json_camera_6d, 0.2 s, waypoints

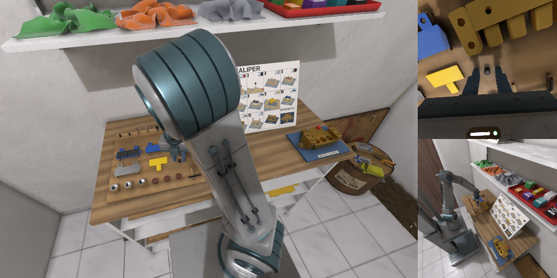R -121 79 705, 0 66 75, 100 2 -1, 28. Base. Head -15 49. Camera 610, 0 -66 -75
{"arm": {"position": [-0.121, 0.079, 0.705], "rotation": [0.023, -0.751, 0.660, 1.000, 0.020, -0.013], "gripper": 0.028}, "base": [0.000, 0.000, 0.000], "head": [-0.266, 0.848]}

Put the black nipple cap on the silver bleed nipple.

{"arm": {"position": [-0.120, 0.083, 0.710], "rotation": [0.024, -0.751, 0.660, 1.000, 0.020, -0.013], "gripper": 0.028}, "base": [0.000, 0.000, 0.000], "head": [-0.263, 0.848]}
